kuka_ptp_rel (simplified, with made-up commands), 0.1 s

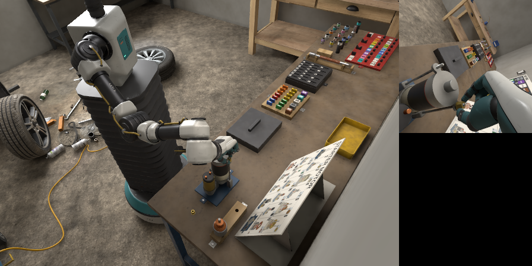R joints 49 31 66 69 -99 -88, 587 -357 202, 33 9 -94, 9 99 13, 5, tips 16 33 124, 15 62 126, 7 45 63, -10 42 56, -22 42 51. Torso joints 441. Base. Camera 705 -924 970, -24 64 -73, 96 26 -10

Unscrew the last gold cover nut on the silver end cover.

PTP_REL {A1 -2.64, A2 -0.25, A3 4.65, A4 -3.99, A5 3.48, A6 12.08}
GRIP(6.3)
